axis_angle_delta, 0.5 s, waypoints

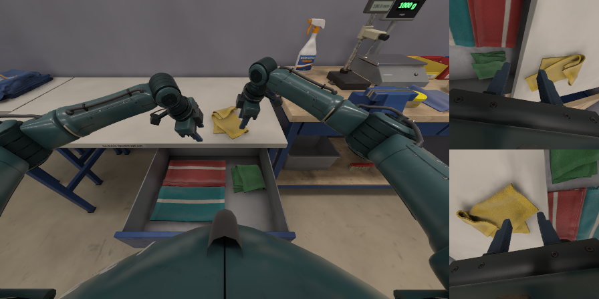R 603 -68 912, 25 18 -95, -97 0 -26, 44. L 531 90 914, 37 -24 -90, 92 -1 39, 47. Base. Head 0 46. Camera 110 0 1256, 70 0 -72, 0 -100 0

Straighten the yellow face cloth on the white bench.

right position: 0.1 1.7 -3.1; rotation: 0.51 0.85 0.13 9.5
left position: 7.3 -3.5 -2.5; rotation: -0.49 0.86 -0.14 15.2; gripper: 4.7
base: 0.0 0.0 0.0
head: -0.1 0.0
